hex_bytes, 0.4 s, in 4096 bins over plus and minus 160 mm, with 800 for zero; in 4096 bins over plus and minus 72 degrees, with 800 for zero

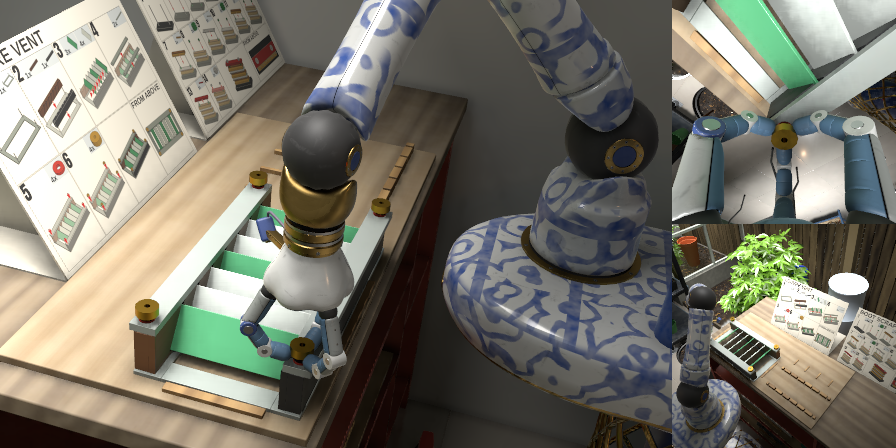R 20 623 758, 0 100 0, 100 0 6, 21, tips 0 -19 132, 17 9 132, -15 9 132. Camera 707, 5 51 86, 100 -9 0

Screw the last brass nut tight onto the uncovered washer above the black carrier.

8117F18007FE803D77F7180082B7DA7D17DE7D98487E07CA
